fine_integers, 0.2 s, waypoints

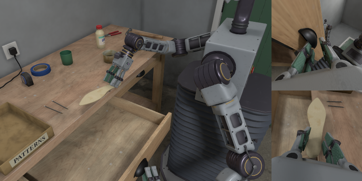R 512 284 230, 18 65 -73, 95 -31 -4, 47. L 155 524 37, 69 -63 36, -48 -1 88, 27. Camera -75 995 845, 43 -68 -59, -85 -53 0
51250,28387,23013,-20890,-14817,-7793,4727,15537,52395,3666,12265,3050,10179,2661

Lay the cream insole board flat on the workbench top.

56619,27045,23330,-22123,-14176,-8098,4303,14818,52500,4203,12336,3085,9989,1200
